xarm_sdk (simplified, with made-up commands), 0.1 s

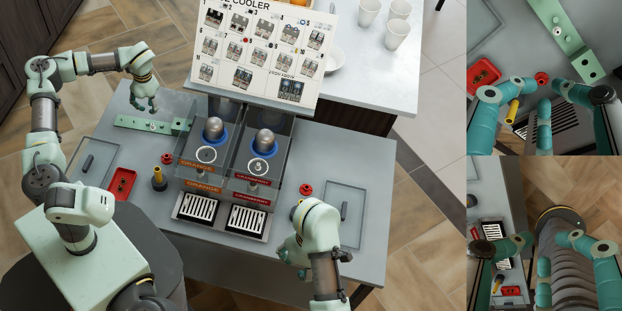R 393 -326 406, 0 -1 -100, -100 0 0, 31, tips 0 -23 147, 20 12 147, -21 12 147. L 480 434 211, -1 -1 -100, 87 49 -1, 21, tips 0 19 147, 16 -9 146, -16 -9 146. Base. Camera -34 -498 1512, 39 38 -84, 74 -67 4
right.set_servo_cartesian([392.9, -326.0, 406.0, 180.0, -0.3, -90.0])
right.set_gripper_position(186)
right.move_thumb(0.0, -23.2, 146.9)
right.move_index(20.4, 11.9, 146.8)
right.move_middle(-20.8, 11.7, 147.0)
left.set_servo_cartesian([480.2, 434.3, 210.7, -179.4, 0.5, 119.4])
left.set_gripper_position(126)
left.move_thumb(0.0, 18.7, 146.7)
left.move_index(16.0, -9.2, 146.3)
left.move_middle(-16.0, -9.5, 146.3)
base.move(0.0, 0.0, 0.0)

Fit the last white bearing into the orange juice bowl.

right.set_servo_cartesian([392.7, -326.0, 406.1, 180.0, -0.3, -90.0])
right.set_gripper_position(185)
right.move_index(20.1, 11.3, 146.8)
right.move_middle(-20.1, 11.5, 147.0)
left.set_servo_cartesian([499.0, 463.0, 142.7, -179.8, 0.6, 123.9])
left.set_gripper_position(125)
left.move_thumb(0.0, 18.1, 145.9)
left.move_index(15.9, -9.2, 146.4)
left.move_middle(-15.8, -9.5, 146.4)
